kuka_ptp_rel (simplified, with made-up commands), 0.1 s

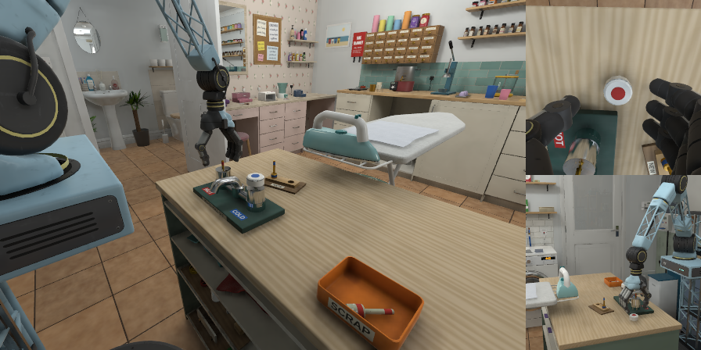R joints -44 36 -15 115 17 31 19, 564 310 82, 0 0 -100, 100 -4 0, 87, tips 0 -56 176, 30 54 178, 0 54 178, -30 54 178. Torso joints 476. Camera 130 -455 386, 59 70 -40, 76 -65 -1

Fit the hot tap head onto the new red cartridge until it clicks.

PTP_REL {A1 0.53, A2 1.11, A3 0.44, A4 -0.53, A5 0.26, A6 -0.58, A7 -0.32}
GRIP(85.0)
SET_thumb({thumb_x 0.0, thumb_y 2.4, thumb_z 0.0})
SET_index({index_x 0.0, index_y -2.4, index_z 0.0})
SET_middle({middle_x 0.0, middle_y -1.5, middle_z -0.1})
SET_ring({ring_x 0.0, ring_y -2.4, ring_z 0.0})
